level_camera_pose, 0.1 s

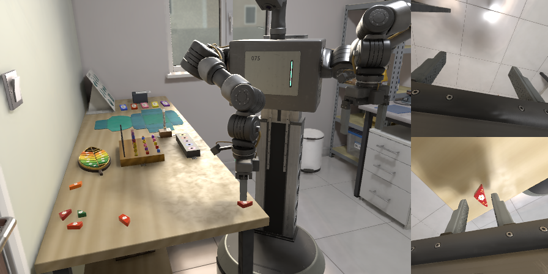R 101 466 821, 0 100 0, 10 0 99, 41. L 445 277 847, 0 100 0, 96 0 28, 110. Base. Camera 515, -1 33 94, 100 3 0
R525617455500600500510500599041 L611569462500600500596500528110 B500500500

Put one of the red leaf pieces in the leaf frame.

R527619455500600500507500600041
